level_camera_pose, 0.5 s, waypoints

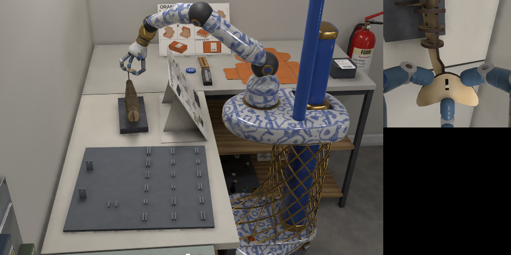R -287 879 1897, -46 89 -6, -84 -40 37, 35, tips 0 -25 132, 22 13 132, -22 14 132. Base. Camera 1030, 0 53 85, 100 -1 0
R428720724454589494416460537035t500500500i500500500m500500500 B500500500

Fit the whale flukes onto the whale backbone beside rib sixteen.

R428720724454589494417459538020t500501500i495499498m505499498
